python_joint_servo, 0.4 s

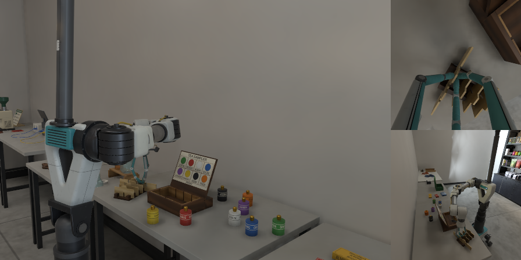R joints 94 -10 -98 47 -85 84 47, 583 213 59, 0 0 -100, -98 -18 0, 5, tips 0 -11 200, 7 5 200, -6 5 200. Torso joints 308. Base. Camera -657 -987 610, 81 56 -16, 57 -82 1
arm.servo_j([1.632, -0.181, -1.716, 0.818, -1.487, 1.458, 0.812])
arm.gripper.move(0.005)
arm.move_thumb(0.000, -0.011, 0.200)
arm.move_index(0.007, 0.005, 0.200)
arm.move_middle(-0.006, 0.005, 0.200)
torso.move(0.308)
base.move(0.000, 0.000, 0.000)

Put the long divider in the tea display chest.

arm.servo_j([1.666, -0.163, -1.698, 0.846, -1.472, 1.486, 0.824])
arm.gripper.move(0.008)
arm.move_thumb(0.000, 0.006, 0.193)
arm.move_index(-0.012, -0.007, 0.191)
arm.move_middle(0.012, -0.007, 0.191)
